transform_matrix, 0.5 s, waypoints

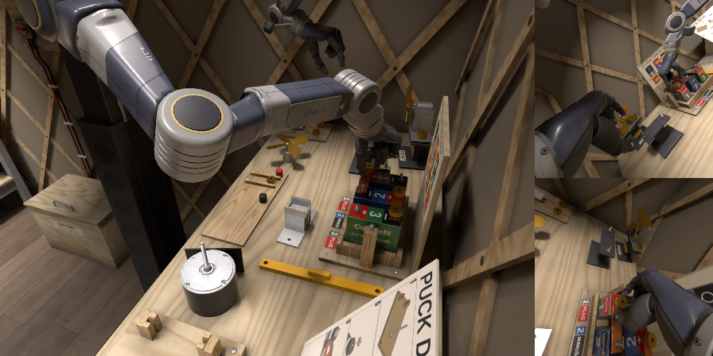R 520 66 133, -1 -1 -100, 40 92 -1, 15, tips 15 25 124, 15 68 125, 7 42 71, -10 40 65, -21 39 58. L 364 346 260, 48 -21 -85, -78 35 -52, 31, tips 15 -15 125, 15 -78 125, 6 -43 74, -10 -41 66, -22 -39 59. Base. Camera 579 -625 574, -34 75 -57, 92 38 -5
right matrix: -0.917 0.399 -0.006 0.520 0.399 0.917 -0.010 0.066 0.002 -0.011 -1.000 0.133; gripper: 0.015; thumb: 0.015 0.025 0.124; index: 0.015 0.068 0.125; middle: 0.007 0.042 0.071; ring: -0.010 0.040 0.065; little: -0.021 0.039 0.058
left matrix: -0.404 -0.780 0.478 0.364 -0.915 0.346 -0.210 0.346 -0.002 -0.522 -0.853 0.260; gripper: 0.031; thumb: 0.015 -0.015 0.125; index: 0.015 -0.078 0.125; middle: 0.006 -0.043 0.074; ring: -0.010 -0.041 0.066; little: -0.022 -0.039 0.059
base: 0.000 0.000 0.000

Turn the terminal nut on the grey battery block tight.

right matrix: -0.958 -0.286 -0.005 0.521 -0.286 0.958 -0.008 0.066 0.007 -0.006 -1.000 0.134; middle: 0.006 0.044 0.074; ring: -0.010 0.040 0.066; little: -0.021 0.039 0.060
left matrix: -0.404 -0.780 0.478 0.364 -0.915 0.346 -0.209 0.346 -0.002 -0.522 -0.853 0.260; gripper: 0.030; middle: 0.006 -0.044 0.074; ring: -0.010 -0.041 0.065; little: -0.021 -0.039 0.059
